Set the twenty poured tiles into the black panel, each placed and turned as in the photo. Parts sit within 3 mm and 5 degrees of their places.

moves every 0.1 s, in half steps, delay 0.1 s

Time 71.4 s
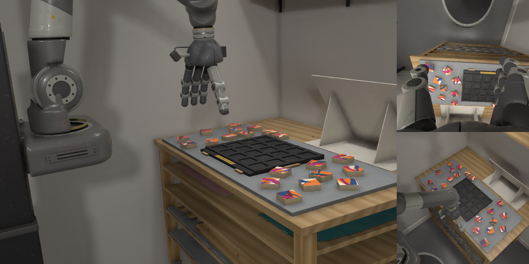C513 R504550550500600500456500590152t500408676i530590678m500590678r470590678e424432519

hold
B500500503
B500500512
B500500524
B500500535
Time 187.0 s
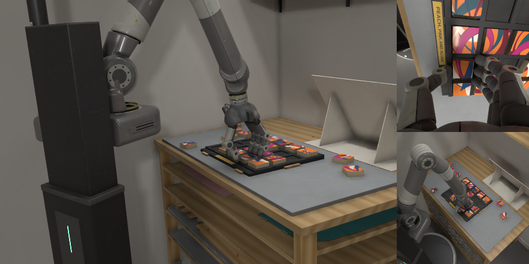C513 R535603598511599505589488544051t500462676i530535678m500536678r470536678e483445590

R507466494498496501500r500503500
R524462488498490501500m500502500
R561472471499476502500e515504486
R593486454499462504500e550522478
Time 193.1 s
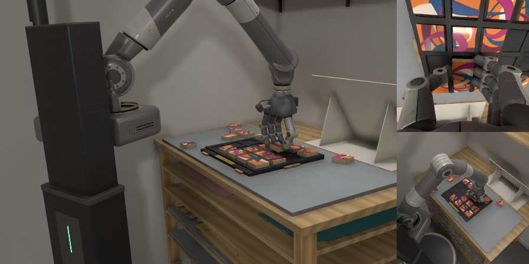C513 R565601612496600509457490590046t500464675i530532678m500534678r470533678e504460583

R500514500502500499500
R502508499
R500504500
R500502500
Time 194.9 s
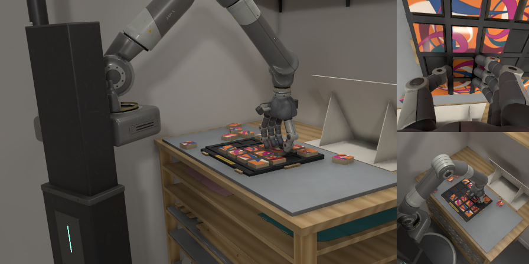C513 R565600612496599510457490590052t500461676i530537678m500537678r470536678e503458582

R469470554498492501500r500502500
R454484585498486499500
R445496597496484499500
R446498599496484499500
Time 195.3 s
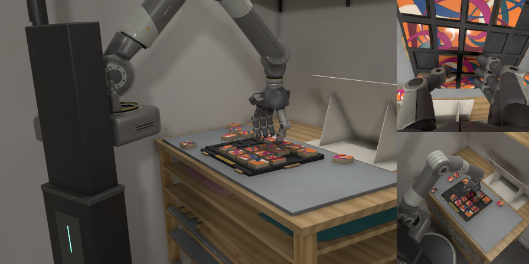C513 R559594623496600508451491587055t500460676i530538678m500538678r470538678e498456587

R447500595498484499500
R445500595498484499500
R445500595498484499500
R445500597498484499500
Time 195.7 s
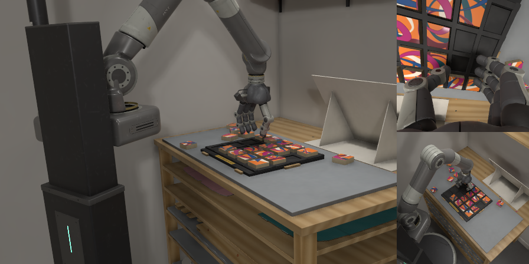C513 R545594648497600505439494579055t500460676i530538678m500538678r470538678e493456601

R445500597499484498500
R445500597499484498500
R447504595498484499500e478516558
R449510590498484499500
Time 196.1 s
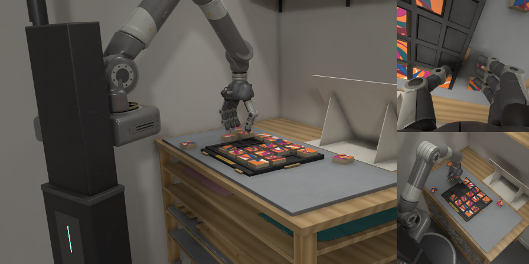C513 R533594670497600503430496571055t500460676i530538678m500538678r470539678e488459614

R464516566499488498500
R480520532
R494516510
R501510502
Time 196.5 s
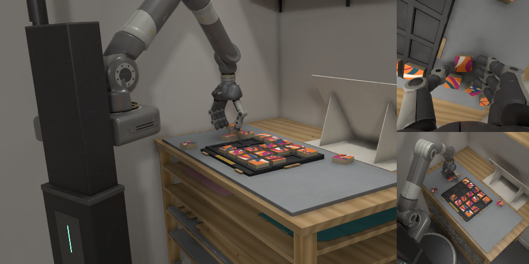C513 R526598682498600501425498566055t500460676i530538678m500538678r470539678e487462620

R500504500
hold
hold
hold
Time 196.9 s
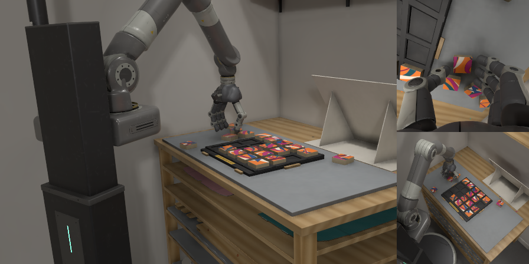C513 R526599682498600502425498566055t500460676i530538678m500538678r470539678e487462620

R500514500
R501530502500498500500
R501532502
R500526500
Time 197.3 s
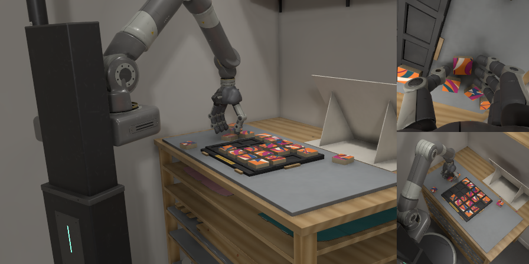C513 R526602682498600502425497566055t500460676i530538678m500538678r470539678e488464621

R499518498
R499512498
hold
hold
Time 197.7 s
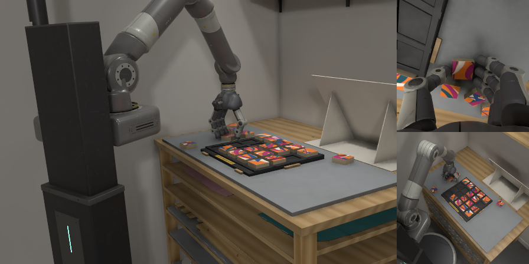C513 R526607682498600502425497566055t500460676i530538678m500538678r470539678e490467623

Rt500504500i500495500m500496500r500496500
R500500500t500505500i500494500m500495500
Rm500495500r500496500
Rt500504500i500496500m500496500r500496500
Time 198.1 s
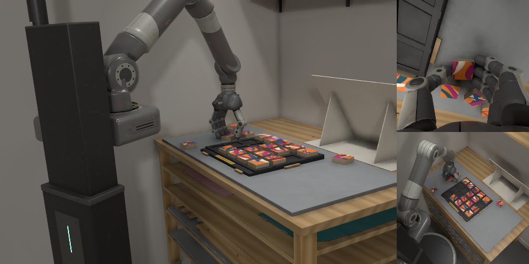C513 R526607682498600502425497566049t500463676i530534678m500535678r470536678e490467623

Rt500502499i500499499m500499499r500499500
Rt500504499i500498499m500498499r500499500
Rt500505499i500498499m500497499
Rt500506499i500497500r500498500
Rm500496500
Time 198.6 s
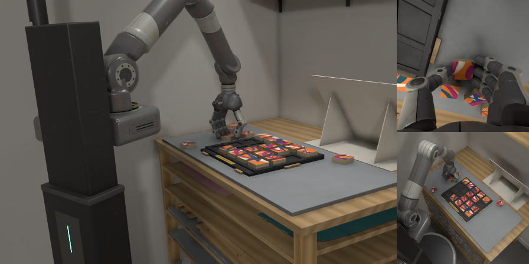C513 R526607682498600502425497566047t500464676i530533678m500534678r470534678e490467623

Ri500496500
Ri500496499
R500498500m500495499
R500490500
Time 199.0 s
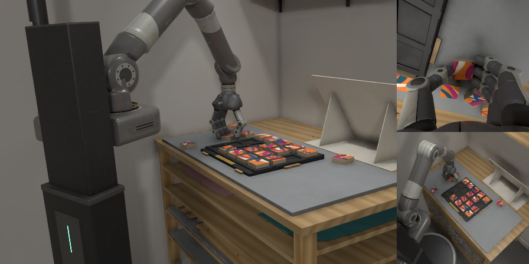C513 R526607682498600502425497566046t500465676i530532678m500534678r470533678e490467623

R500478500500502500500
R503466495500508500500
R507462486501518502500
R518462468501544502500
